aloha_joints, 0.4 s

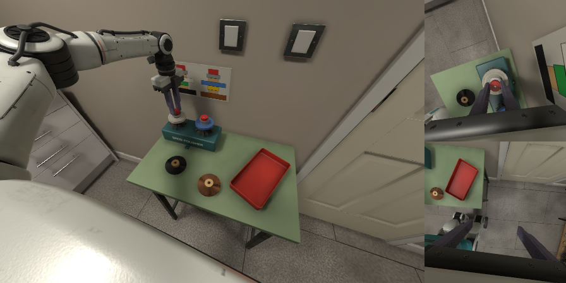R joints 143 67 -105 115 -56 112 -128, 320 -312 373, 0 0 -100, 0 -100 0, 128. L joints 104 41 -117 55 109 -82 94, 587 393 162, 0 0 -100, 99 -12 0, 30. Torso joints 338. Base. Head 22 48. Camera 143 30 546, 62 25 -74, 38 -93 0
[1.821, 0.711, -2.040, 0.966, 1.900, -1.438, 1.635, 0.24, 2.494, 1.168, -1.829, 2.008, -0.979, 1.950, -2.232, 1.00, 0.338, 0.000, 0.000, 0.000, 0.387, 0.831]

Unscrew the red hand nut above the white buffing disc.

[1.849, 0.700, -2.107, 0.965, 1.952, -1.414, 2.510, 0.00, 2.493, 1.168, -1.829, 2.009, -0.979, 1.949, -2.232, 1.00, 0.338, 0.000, 0.000, 0.000, 0.387, 0.830]
